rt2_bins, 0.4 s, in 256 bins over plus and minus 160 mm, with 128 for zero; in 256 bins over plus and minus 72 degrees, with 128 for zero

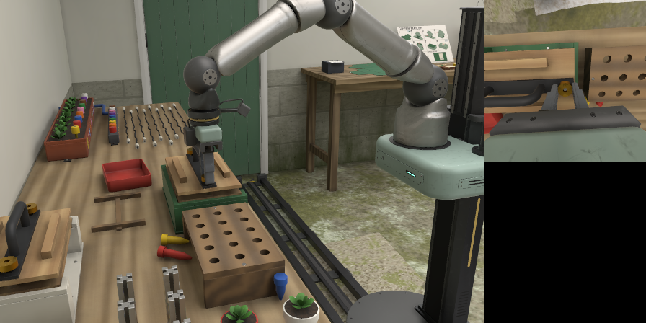R 681 136 118, 0 0 -100, -4 100 0, 27. Camera 849 1090 486, -24 -91 -33, -96 26 -3

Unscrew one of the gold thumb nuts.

0 128 128 128 128 128 215 211
